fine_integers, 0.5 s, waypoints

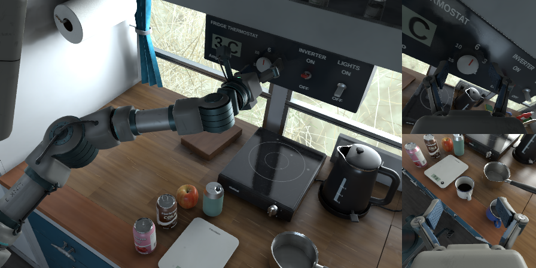R 383 -319 991, 67 53 -52, 66 -75 8, 96. L 745 -58 1335, 100 0 0, 0 -87 49, 75. Camera -12 -357 1811, 64 40 -66, 55 -83 3
38268,-31913,99115,-23347,-9352,-13629,9600,74454,-5784,133524,19352,5092,19354,7487

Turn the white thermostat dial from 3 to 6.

38234,-31820,99160,-23352,-9373,-13647,9600,66606,-5537,133634,19378,5117,19338,9600
